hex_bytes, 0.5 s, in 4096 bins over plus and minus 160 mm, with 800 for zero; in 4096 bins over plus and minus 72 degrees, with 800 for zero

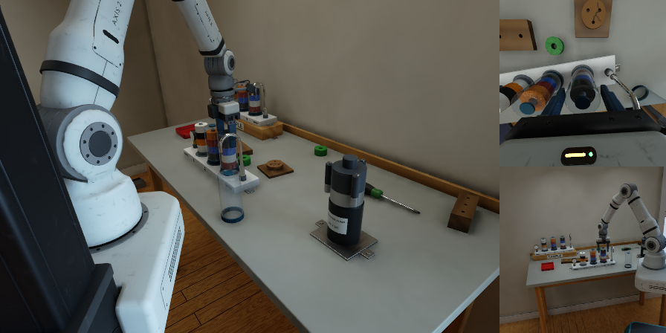R -89 333 880, 0 100 -1, 49 0 -87, 67. Base. Camera 465, -3 44 90, 100 6 0

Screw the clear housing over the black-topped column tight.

8018067FA7F97F864085D800800800
